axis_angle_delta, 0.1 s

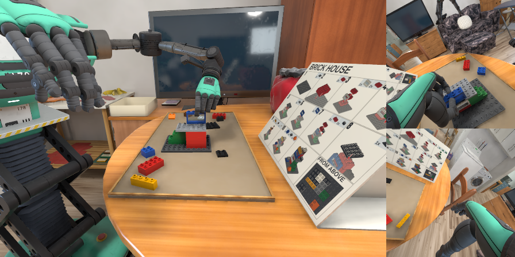R 497 -118 241, 0 0 -100, 100 -1 0, 96, tips 15 -12 123, 21 106 124, 4 107 126, -13 107 122, -28 104 102. L 528 270 105, -20 -12 -97, -34 94 -5, 3, tips 20 -33 106, 19 -57 106, 6 -45 63, -10 -43 56, -22 -41 51. Base. Camera 778 -288 287, -40 85 -34, 91 42 -3

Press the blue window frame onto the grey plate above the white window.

right position: 0.1 0.1 0.0; rotation: -0.52 0.86 -0.01 0.1; thumb: 0.0 0.0 0.0; middle: 0.0 0.0 0.0; ring: 0.0 0.0 0.0
left position: -0.1 0.1 -0.5; rotation: -0.10 0.99 -0.07 0.4; gripper: 0.0; thumb: 0.1 -0.4 -0.1; index: 0.1 0.5 -0.2; middle: 0.0 0.1 0.1; ring: 0.0 0.1 0.0; little: 0.0 0.0 0.0
base: 0.0 0.0 0.0
